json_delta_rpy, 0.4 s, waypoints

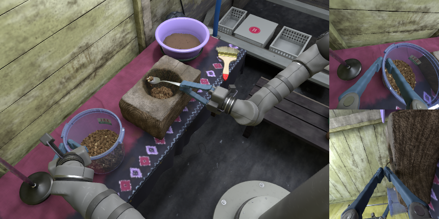R 569 -112 154, 100 0 -2, -2 1 -100, 0. L 763 298 159, 70 -35 -61, -45 -89 0, 9. Camera 306 434 850, 31 -49 -81, -85 -52 -2

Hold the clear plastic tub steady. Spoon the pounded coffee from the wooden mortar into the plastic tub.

{"right": {"position": {"x": -25.5, "y": 8.8, "z": 33.7}, "rotation": {"roll": -0.1, "pitch": -10.9, "yaw": 1.1}}, "left": {"position": {"x": -0.2, "y": 0.2, "z": -0.1}, "rotation": {"roll": 0.4, "pitch": -0.1, "yaw": -0.2}, "grip": 0.00}}
